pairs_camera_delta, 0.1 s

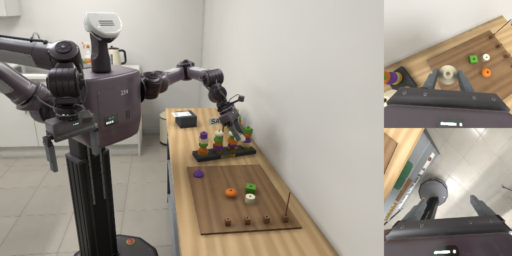R -314 82 775, -3 92 39, -62 28 -73, 110. L 213 33 1279, 49 87 9, -44 33 -84, 48. Base. Camera 702, 3 -92 -38

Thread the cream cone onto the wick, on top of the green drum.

R: position x=+0 y=+0 z=+0 rotation rx=-0.1 ry=+0.0 rz=+0.0 | L: position x=+3 y=-36 z=+41 rotation rx=+0.1 ry=-1.9 rz=-0.7 grip=-10 | base forward=+0 left=+0 turn_left=+0.0
